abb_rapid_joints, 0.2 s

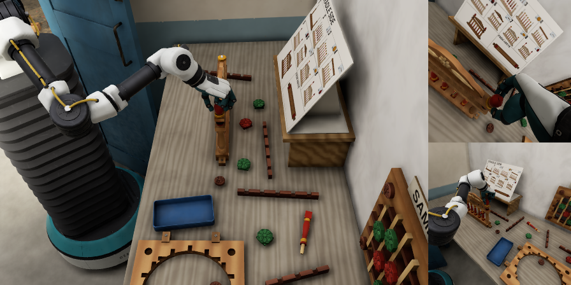R joints 4 62 101 40 -69 39, 458 -541 244, 0 0 -100, 90 -44 0, 29, tips 15 24 124, 24 69 125, 7 68 125, -10 43 56, -22 42 51. Torso joints 448. Base. Camera 13 -1303 1024, 33 60 -73, 84 -54 -6
MoveAbsJ [3.5,61.6,101.3,40.0,-69.1,38.7], vmax, fine, tool0;
g_MoveTo 29.5;
Set_thumb [15.4,24.0,124.1];
Set_index [23.9,69.0,125.3];
Set_middle [7.0,67.9,124.9];
Set_ring [-9.8,43.4,55.8];
Set_little [-22.2,42.2,51.1];
Set_torso [447.9];
Set_base [0.0,0.0,0.0];

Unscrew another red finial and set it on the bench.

MoveAbsJ [15.0,45.5,98.2,15.7,-89.9,54.1], vmax, fine, tool0;
g_MoveTo 28.4;
Set_thumb [15.3,24.1,124.1];
Set_index [24.0,68.4,125.5];
Set_middle [6.8,68.3,125.1];
Set_ring [-9.9,43.6,55.6];
Set_little [-21.9,42.2,51.2];
Set_base [-0.1,0.0,0.0];
